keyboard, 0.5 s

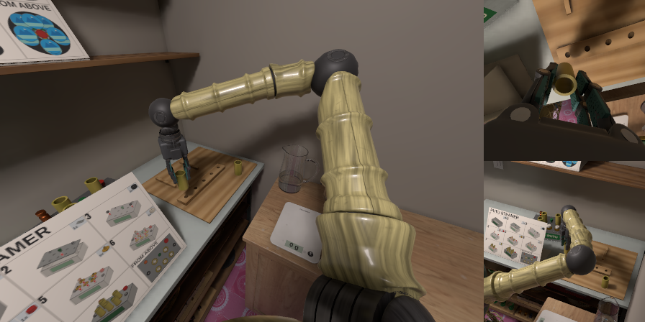R -229 408 513, 1 100 -1, 88 0 47, 35. Base. Camera 574, 0 56 83, 100 0 0

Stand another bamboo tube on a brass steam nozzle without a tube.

> a104 r34 s35 e7 x35
